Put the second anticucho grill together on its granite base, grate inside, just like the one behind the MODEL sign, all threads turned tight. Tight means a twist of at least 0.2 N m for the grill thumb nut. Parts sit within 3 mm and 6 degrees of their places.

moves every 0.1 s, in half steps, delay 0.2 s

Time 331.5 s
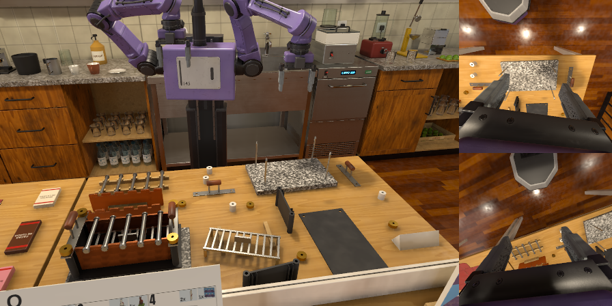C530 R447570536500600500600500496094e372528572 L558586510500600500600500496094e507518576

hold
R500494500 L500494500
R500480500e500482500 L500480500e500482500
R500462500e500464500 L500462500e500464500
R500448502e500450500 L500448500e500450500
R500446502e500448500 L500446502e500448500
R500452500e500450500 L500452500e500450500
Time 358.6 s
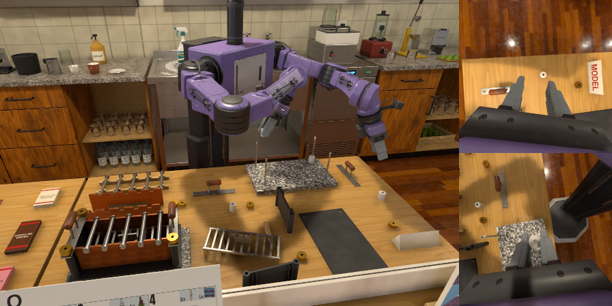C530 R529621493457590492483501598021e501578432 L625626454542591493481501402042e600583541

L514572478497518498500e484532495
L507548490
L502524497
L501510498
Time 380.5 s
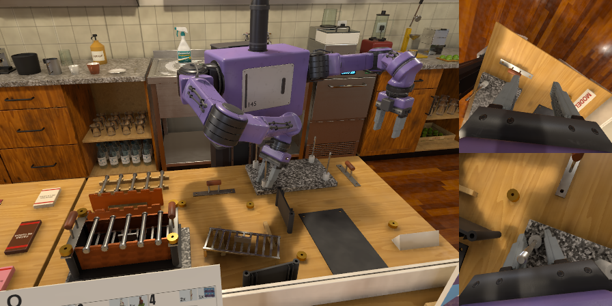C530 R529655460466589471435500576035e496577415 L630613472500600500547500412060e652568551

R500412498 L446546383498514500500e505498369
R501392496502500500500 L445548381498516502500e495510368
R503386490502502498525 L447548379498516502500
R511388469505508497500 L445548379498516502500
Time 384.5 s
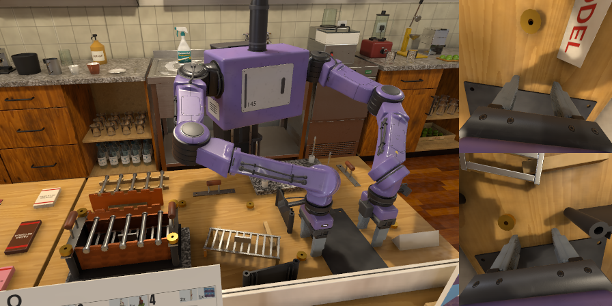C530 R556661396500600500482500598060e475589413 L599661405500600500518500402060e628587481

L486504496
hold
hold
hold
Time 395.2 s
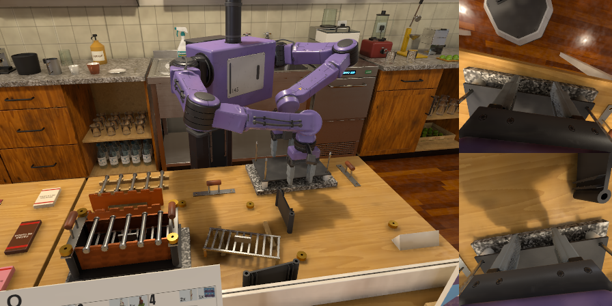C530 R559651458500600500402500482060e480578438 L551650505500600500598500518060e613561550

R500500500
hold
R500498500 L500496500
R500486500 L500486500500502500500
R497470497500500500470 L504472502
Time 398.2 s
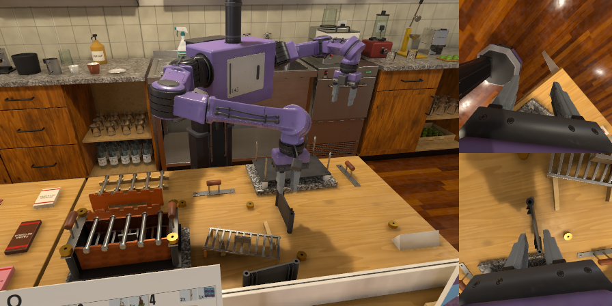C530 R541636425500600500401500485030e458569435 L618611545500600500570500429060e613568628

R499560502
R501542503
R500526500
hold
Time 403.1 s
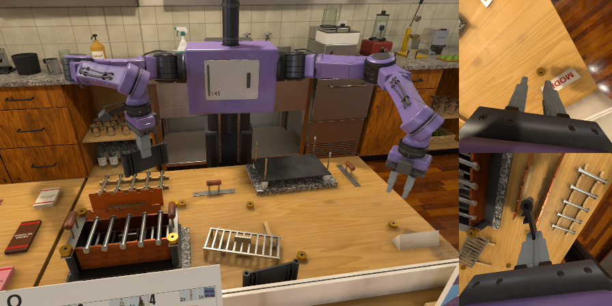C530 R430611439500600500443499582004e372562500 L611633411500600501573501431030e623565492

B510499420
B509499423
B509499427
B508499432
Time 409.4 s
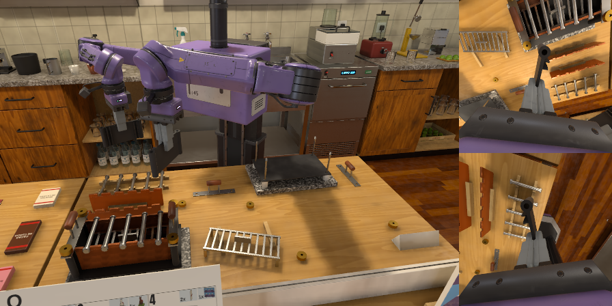C530 R407610479500600501444499583004e364558550 L454597421501600500412500547004e534556419

L443562548500556500500
L460548534502538501500
L481526518502520501500
L493510508
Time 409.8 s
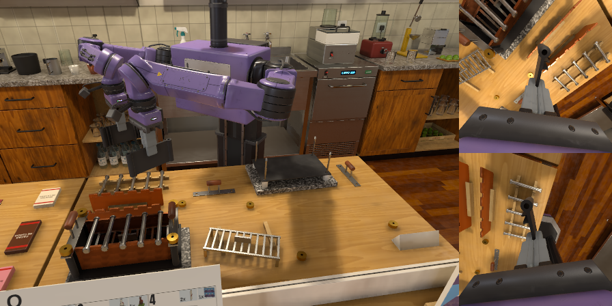C530 R406610479500600501444499583004e364558550 L442606430501600500436501577004e524563419

hold
hold
hold
B499500501
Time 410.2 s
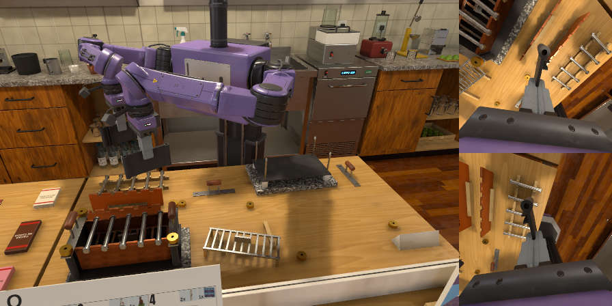C530 R407610479500600501444499583004e364558550 L440610432500600500443500582004e522566420

B494500508
B485500522
R506496502 L506498502499500502500 B474499537
L510496504 B464499549
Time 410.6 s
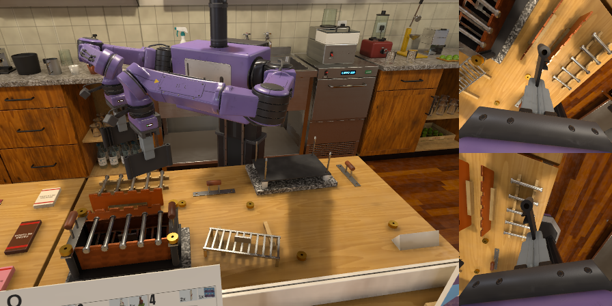C530 R408610478500600501442499582004e364558550 L442610432501600501441500581004e523566421

R510494504 B456498558
B451497566
B448497571
L500498500 B448497569
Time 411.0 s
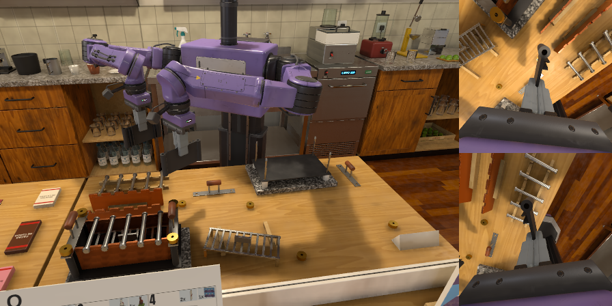C530 R430610480499600501428499569004e373558541 L472610441500600500427500569004e555566446

B452497566
B458498560
B465498549
B474499535
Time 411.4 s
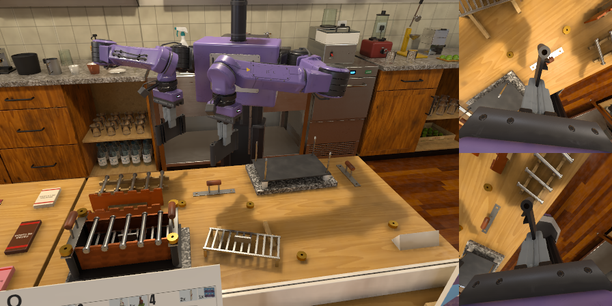C530 R450610486499600501417499556004e382558536 L498610455500600500416500555004e576566470

L495500498 B485500520
R495502498 B495500509
R494502496 B500500512
B501500525
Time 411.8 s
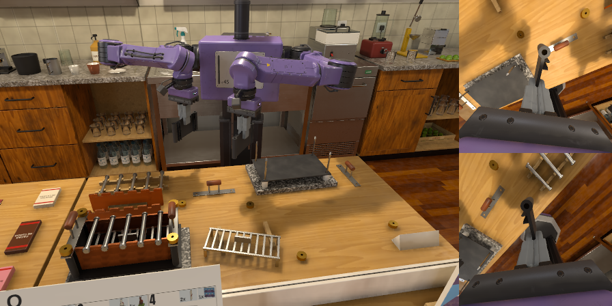C530 R459610491499600500412499548004e388558534 L510610464500600500412500547004e589566489

B500500539
R507496502 B499500551
B498500559
R502498501 L502498501 B498500567
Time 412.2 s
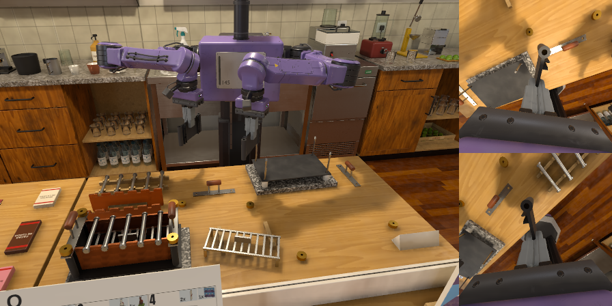C530 R468610485499600501408499539004e394558522 L522610464500600500408500538004e598566498

B498500572
B498500576
R502498502500498500500 L502498502 B498500578
L502498504 B498500577
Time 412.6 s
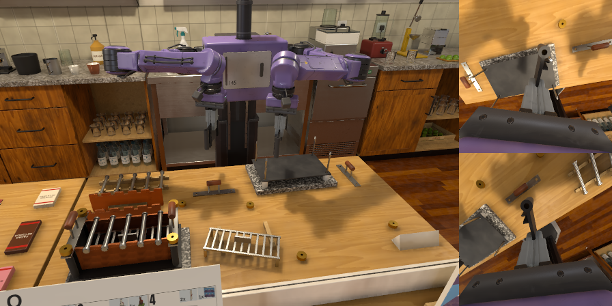C530 R487610480499600501402499522004e404558506 L543610468500600500402500521004e610566513

B498500574
B499500568
B499500561
B499500551
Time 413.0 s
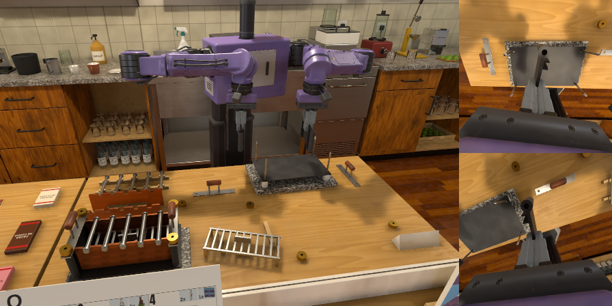C530 R513610478499600500400499496004e430558480 L571610481500600500400500496004e626566543

L498498500 B499500540
B499500528
R496498499500502498500 L496498499 B499500516
L494498498
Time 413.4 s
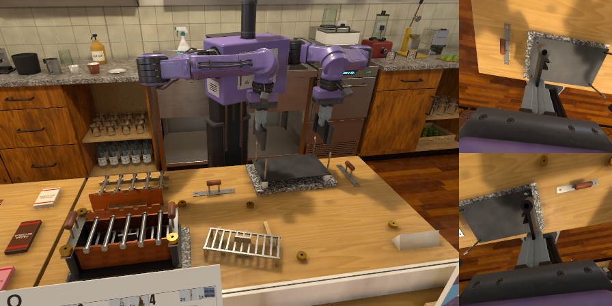C530 R526610480499600500401499485004e442558472 L583610489500600500401500484004e629566556

hold
hold
hold
hold
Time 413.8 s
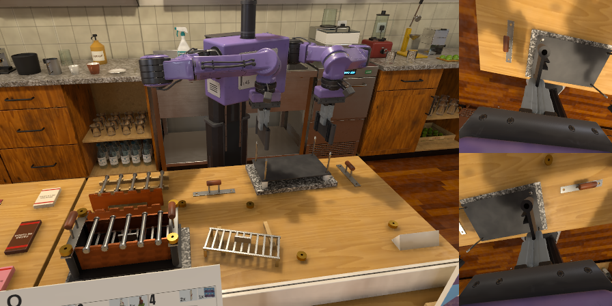C530 R527610480500600501401500484004e444558471 L583610490500600500402500483004e630566559

R501504496 L501504496
R498510491 L498510491
R498520485500498500500 L498520485
R499524481 L499524481
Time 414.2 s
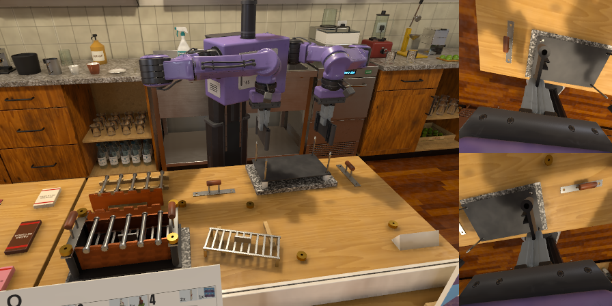C530 R527611479499600500401500484004e444558471 L583611489500600500402500483004e629566559

R500526485 L500526485
R500522492 L498522491
R501520498 L499520498
R500516500 L500518500
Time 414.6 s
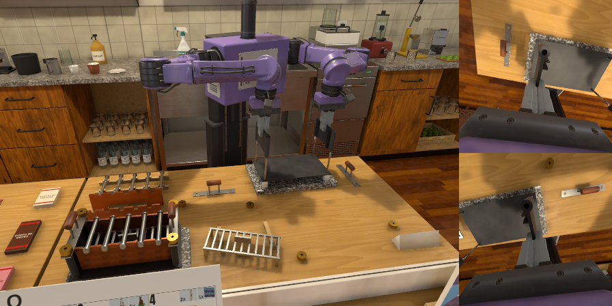C530 R527615476499600501401500483004e444560471 L583615486500600500402500483004e628569557

R500516500 L500516500
R500516500 L500516500
R499512502 L500512500
R499508502 L499508502
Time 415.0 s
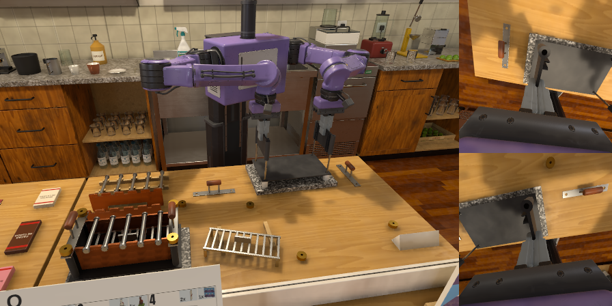C530 R527618476500600500401500483004e444561471 L583618486500600500401500483004e628570557

L499508502
hold
hold
R498504501498498499500 L500504500
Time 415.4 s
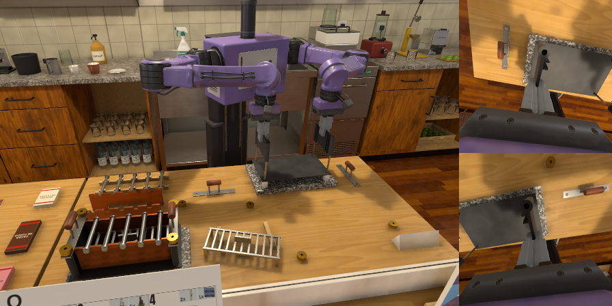C530 R527619476500600501401500483004e444561470 L583619486500600498402500483004e628571557

R498500501 L500500500
R496500501 L502500501504498501500
R494500500
R496500499500500500500 L503502503502496501500e500504500
R499498498 L503502503502494501500e500506500
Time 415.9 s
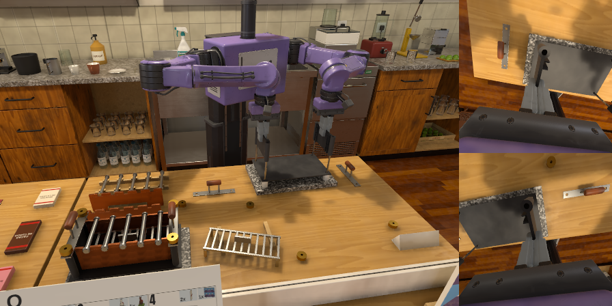C530 R527619476500600500402500482004e443561471 L583619486500600499402500482004e628571557

hold
R501498496 L502498501
R502498499 L500498500501500498500
R504498499 L498498499501502498500
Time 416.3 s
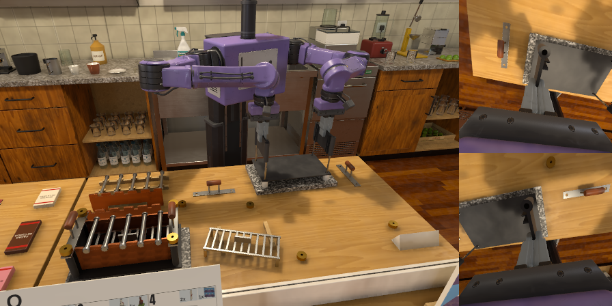C530 R527619476500600501402500482004e443562471 L583619486499600500402499481004e628572557

R503498503 L498498499501504498500
R503498505 L496498499500506500500
L496498501500506500500
R498498506 L496498501500506500500
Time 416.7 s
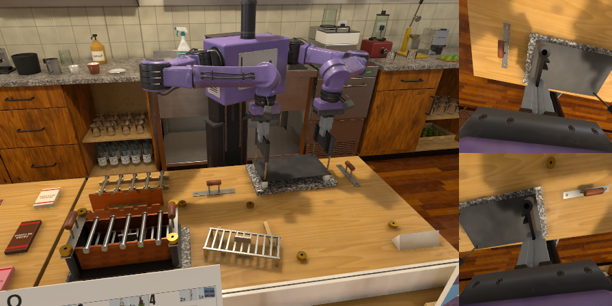C530 R527619476500600500402500482004e444561470 L583619486500600500402500482004e628572557

R496498505
R495498503
L498498501499502502500
R494500500 L499498502499498502500
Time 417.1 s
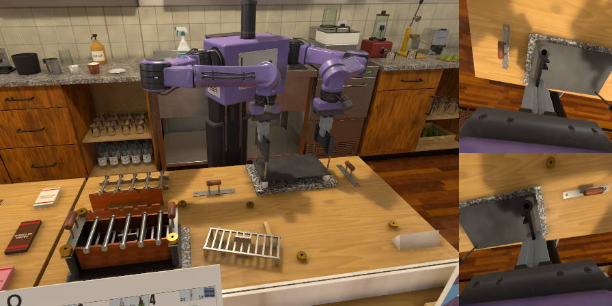C530 R527619476500600500402499482004e444561471 L583619486501600500401501484004e628571557

R496500499 L499500502
R498502499 L499502502
R500504500
L500504500
